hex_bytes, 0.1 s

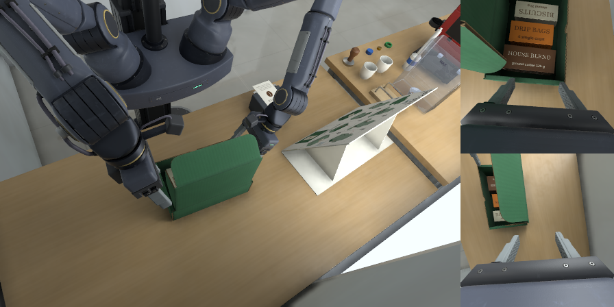R -64 525 224, 32 95 -4, 39 -17 -90, 70. L 141 733 444, -43 88 -20, -42 0 91, 86. Base. Camera 817, 13 85 50, 99 -15 0

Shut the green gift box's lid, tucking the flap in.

8F97FE8027727777E55D2800800800800800800383800800800
